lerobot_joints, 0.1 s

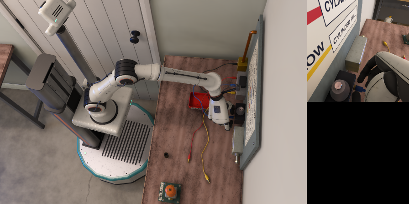R joints -17 32 84 -53 63 115, 777 117 78, 40 25 -88, 9 -97 -24, 14, tips 24 41 155, 25 90 157, 9 63 99, -14 58 86, -31 56 79. Torso joints 458. Base. Camera 727 -517 1739, -21 34 -92, 95 29 -11
{"j1.pos": -17.2, "j2.pos": 32.3, "j3.pos": 83.7, "j4.pos": -52.9, "j5.pos": 62.7, "j6.pos": 115.5, "grip.pos": 10, "thumb_x.pos": 23.7, "thumb_y.pos": 41.4, "thumb_z.pos": 154.7, "index_x.pos": 24.6, "index_y.pos": 90.1, "index_z.pos": 156.5, "middle_x.pos": 9.4, "middle_y.pos": 62.9, "middle_z.pos": 98.9, "ring_x.pos": -14.4, "ring_y.pos": 58.2, "ring_z.pos": 86.3, "little_x.pos": -30.8, "little_y.pos": 56.2, "little_z.pos": 79.2, "t1.pos": 458.3, "forward.pos": 0.0, "left.pos": 0.0, "turn_left.pos": 0.0}

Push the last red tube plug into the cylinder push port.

{"j1.pos": -17.1, "j2.pos": 30.3, "j3.pos": 85.2, "j4.pos": -52.8, "j5.pos": 63.1, "j6.pos": 114.9, "grip.pos": 8, "thumb_x.pos": 24.4, "thumb_y.pos": 42.9, "thumb_z.pos": 154.8, "index_x.pos": 24.5, "index_y.pos": 90.4, "index_z.pos": 156.4, "middle_x.pos": 8.8, "middle_y.pos": 61.9, "middle_z.pos": 104.9, "ring_x.pos": -14.4, "ring_y.pos": 57.4, "ring_z.pos": 92.2, "little_x.pos": -31.1, "little_y.pos": 57.2, "little_z.pos": 81.1, "t1.pos": 458.4, "forward.pos": 0.0, "left.pos": 0.0, "turn_left.pos": 0.0}
